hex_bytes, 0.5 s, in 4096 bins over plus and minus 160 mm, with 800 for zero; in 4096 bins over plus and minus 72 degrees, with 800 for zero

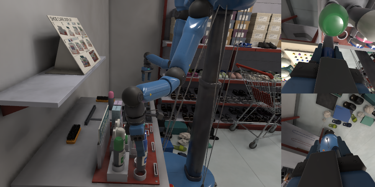R 78 494 1722, -1 100 0, 78 1 62, 59. L 28 460 613, 20 98 -1, 6 0 100, 40. Base. Camera 1421, 2 35 94, 100 -5 0

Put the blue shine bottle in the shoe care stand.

8008008008008008005DF81D7ED89C800800800AA0800800800
